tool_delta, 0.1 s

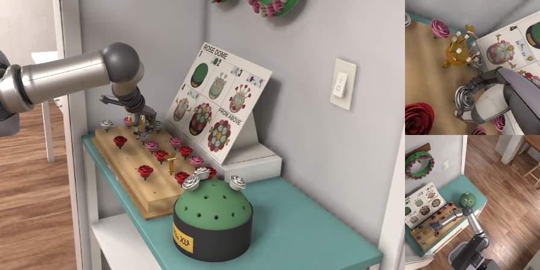R -170 579 1379, 0 100 0, 55 0 83, 37, tips 13 12 105, 20 61 105, 5 61 105, -8 34 54. Base. Camera 1503, 1 39 92, 100 -3 0

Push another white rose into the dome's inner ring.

R500500470500500500484t500510499i500495499m500496499r500500498 B500500500
